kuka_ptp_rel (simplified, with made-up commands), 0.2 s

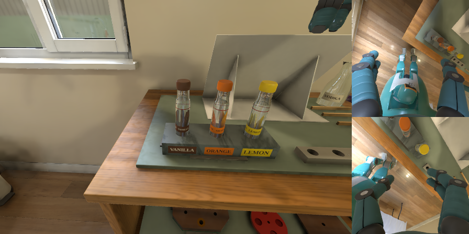R joints 113 102 -88 133 -67 89 -56, 299 -316 298, 0 -2 -100, 33 -94 2, 69, tips 0 -44 146, 12 42 147, -12 43 146. L joints 121 32 -68 71 -69 107 -20, 439 -22 427, 1 0 -100, 0 -100 0, 126, tips 0 75 145, 12 -74 147, -12 -74 147. Torso joints 483. Base. Head -27 31. Camera 188 -41 282, 76 -39 -52, -45 -89 0

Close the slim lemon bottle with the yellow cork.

END
